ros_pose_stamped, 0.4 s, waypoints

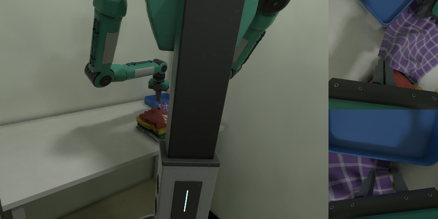R 654 -111 18, 8 12 -99, 79 -62 -1, 38. L 531 50 133, 19 -8 -98, -37 -93 0, 2. Base. Camera -744 168 603, 92 -11 -38, -9 -99 9
right_pose: {position: {x: 0.6542, y: -0.1107, z: 0.0184}, orientation: {x: -0.897, y: -0.435, z: -0.061, w: 0.035}}
right_gripper: {position: 0.0381}
left_pose: {position: {x: 0.5307, y: 0.0498, z: 0.1328}, orientation: {x: 0.976, y: -0.189, z: 0.103, w: 0.021}}
left_gripper: {position: 0.0018}
base: {forward: 0.0000, left: 0.0000, turn_left: 0.000}

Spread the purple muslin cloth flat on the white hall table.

right_pose: {position: {x: 0.6532, y: -0.1084, z: 0.0127}, orientation: {x: -0.897, y: -0.435, z: -0.061, w: 0.035}}
right_gripper: {position: 0.0331}
left_pose: {position: {x: 0.5308, y: 0.0498, z: 0.1328}, orientation: {x: 0.976, y: -0.189, z: 0.103, w: 0.021}}
left_gripper: {position: 0.0000}
base: {forward: 0.0000, left: -0.0001, turn_left: 0.000}
